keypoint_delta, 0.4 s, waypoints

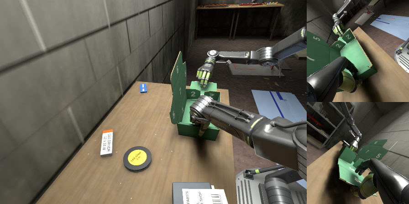R 259 495 861, -30 83 -48, -37 -56 -74, 42, tips 15 18 124, 23 75 125, 6 75 125, -9 40 66, -22 39 60. L 168 515 518, -3 100 1, -25 0 -97, 3, tips 12 -36 123, 17 -53 122, 4 -54 121, -10 -43 54, -22 -41 51. Base. Camera 1356, -4 56 83, 100 6 0

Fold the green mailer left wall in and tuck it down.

R498501501499498496502503503t500500500i500500500m500500500r500500500l500500501 L495501506506500503506500493t501494498i500501499m501501499r500500501l501500501 B500500500
